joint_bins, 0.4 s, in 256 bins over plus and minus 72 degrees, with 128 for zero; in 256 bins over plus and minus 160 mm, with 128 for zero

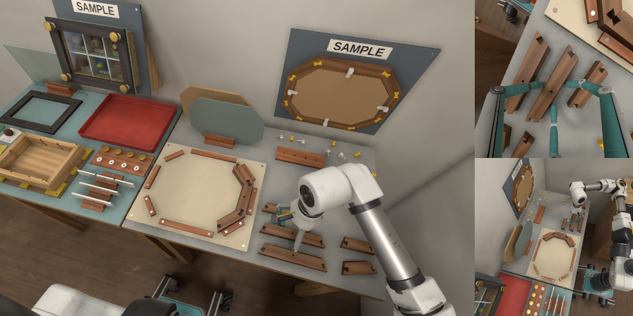R joints 132 84 -101 119 -80 103 -144, 423 -357 873, 0 -1 -100, 100 0 0, 59, tips 0 -36 199, 31 18 200, -31 18 200. Torso joints 171. Base. Camera 186 -238 1583, 53 13 -84, 25 -97 1

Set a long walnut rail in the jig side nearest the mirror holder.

128 128 128 128 128 128 128 77 128 132 128 124 125 128 132 126 128 128 128 128 128
